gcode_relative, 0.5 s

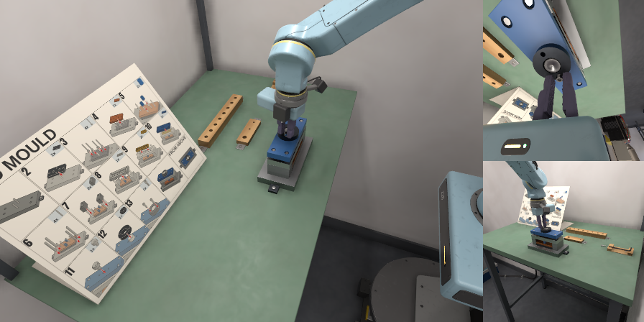R 580 60 124, 0 0 -100, -96 28 0, 14. Camera 440 576 570, 33 -62 -71, -91 -41 -6

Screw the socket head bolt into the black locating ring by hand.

G91 G1 X1.5 Y-5.9 Z-0.1 A-0.2 B0.1 C58.0 S13.8
